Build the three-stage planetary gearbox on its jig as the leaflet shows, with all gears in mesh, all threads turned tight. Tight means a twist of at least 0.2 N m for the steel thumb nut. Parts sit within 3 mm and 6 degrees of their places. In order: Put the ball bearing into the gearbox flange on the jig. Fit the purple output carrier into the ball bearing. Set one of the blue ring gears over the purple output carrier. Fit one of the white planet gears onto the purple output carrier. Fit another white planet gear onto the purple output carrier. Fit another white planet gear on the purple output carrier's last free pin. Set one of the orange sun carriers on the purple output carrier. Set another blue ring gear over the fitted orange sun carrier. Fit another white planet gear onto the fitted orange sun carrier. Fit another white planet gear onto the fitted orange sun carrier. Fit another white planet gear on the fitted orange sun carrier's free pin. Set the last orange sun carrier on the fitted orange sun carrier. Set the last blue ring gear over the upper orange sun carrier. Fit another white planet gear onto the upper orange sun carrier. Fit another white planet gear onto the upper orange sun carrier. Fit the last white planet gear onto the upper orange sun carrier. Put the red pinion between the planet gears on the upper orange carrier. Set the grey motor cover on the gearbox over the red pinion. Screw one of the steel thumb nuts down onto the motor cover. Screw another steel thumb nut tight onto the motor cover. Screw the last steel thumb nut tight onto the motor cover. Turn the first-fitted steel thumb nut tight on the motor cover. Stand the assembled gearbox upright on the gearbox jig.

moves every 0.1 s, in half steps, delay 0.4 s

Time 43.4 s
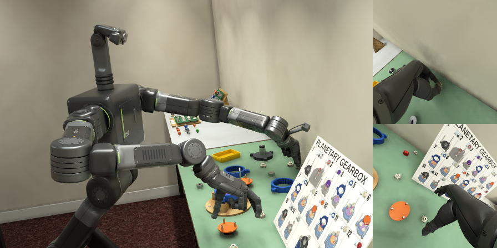C515 R521633499500600500600500492096t515488623i524606624m506606625r490540566l479540559e424571472 L598650622521598497461505408003t515467624i516443625m506456568r490459560l478460555e517591650

hold
Rm501498493
hold
hold
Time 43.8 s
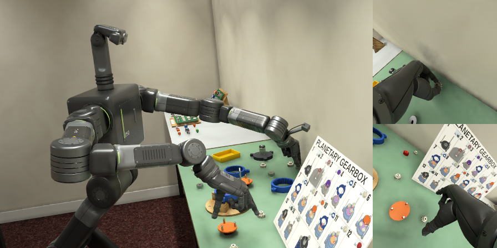C515 R521633499500600500600500492073t515488623i516605624m505546586r490540566l479540559e424571472 L598650622521598497461505408003t515467624i516443625m506456568r490459560l478460555e517591650

R496504499500510500500t500508501i500497501 L483492495500506500500
R491510495499520499500t500514501i500491501 L463484484500510500500
R487516490497532497500t500516501i500488501 L440476476500518500500
R487518488498542496500t500513500i500490500 L420468468500528500500
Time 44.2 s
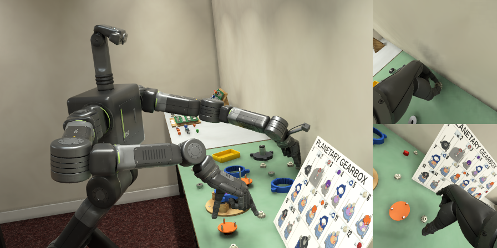C515 R521633499500600500600500492071t515488623i515604624m506544575r490540566l479540559e424571472 L598650622521598497461505408003t515467624i516443625m506456568r490459560l478460555e517591650

R487522488498552496500t500513500 L404462461500538500500
R487524488498558496500t500514500i500494499 L397460454499546501500t501495499i501505498r500499500e500490564
R488526489497558497500t500514500i500490500e533508506 L397460451499552501500m500500499r500499499l500500499e500484552
R491526492497554497500t500511500i500489500 L399460450500556503500t501494499i501506498e499482541
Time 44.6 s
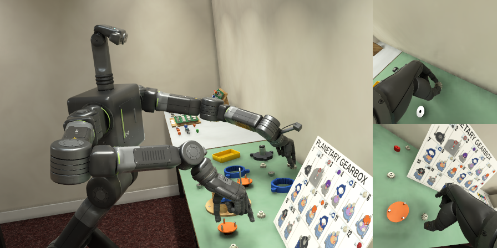C515 R520636497501600500597499476051t515502624i515592627m507543575r490540566l479540559e424571472 L589646618521598495453505412003t515467624i516443625m506456568r490459560l478460555e518591658

R494526494497544497500t500502500i500489500 L404460447500558503500t501493499m500499498r500499498l500500498
R494528497499532499500t500501500i500490500 L408460442500560503500m500499498r500499498
R497520500499518499500t500501500i500494500 L414460437500560500500l501499499
R499510501i500496500 L417458434500560500500i501507498m500500499e504478498
